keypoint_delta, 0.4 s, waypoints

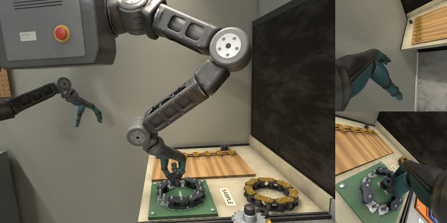R 7 375 737, 5 100 0, 94 -5 33, 1, tips 15 35 123, 16 58 125, 7 45 64, -10 42 56. L -410 247 1131, 1 100 -1, -80 0 -61, 96, tips 15 12 123, 21 -106 124, 4 -106 125, -13 -107 122. Base. Camera 456, -1 18 98, 100 5 0

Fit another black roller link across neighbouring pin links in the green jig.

R457507474503499502493500502t501510497i501491497m500500500r500500500 L500500500500500500500500501t500500500i500500500m500500500r500500500 B500500500
